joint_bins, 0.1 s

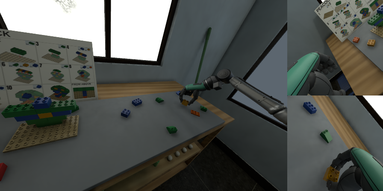R joints 121 92 -88 85 110 -70 -37, 539 -529 58, 0 -1 -100, 89 46 -1, 26, tips 15 24 124, 24 65 126, 7 65 125, -10 40 61, -21 39 55. L joints 144 104 -73 121 100 -98 14, 401 419 217, -1 0 -100, -100 9 1, 53, tips 15 -13 125, 21 -81 125, 4 -81 126, -12 -82 122, -27 -84 109. Torso joints 69. Base. Head -28 12. Camera 259 -45 341, 71 -47 -52, -44 -88 18

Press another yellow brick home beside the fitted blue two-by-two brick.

127 128 132 145 119 131 150 30 128 128 128 128 128 128 128 128 128 128 128 128 128 128 128 128 128 128 128 128 128 128 142 128 128 128 128 128 128 128 128 128 128 128 128 128 128 128 128 128 128 128 128 128
